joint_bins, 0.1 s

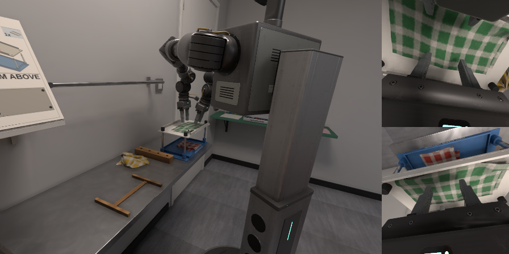R joints 91 10 -109 102 -62 -17 144, 517 -32 196, 24 16 -96, -58 81 -1, 58. L joints 98 -6 -130 65 -51 30 22, 582 24 196, -10 -8 -99, -58 81 0, 58. Torso joints 867. Base. Camera -442 615 487, 82 -51 -28, -51 -86 7

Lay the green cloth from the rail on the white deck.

128 128 128 128 128 128 129 141 127 128 130 126 124 128 125 139 127 128 128 128
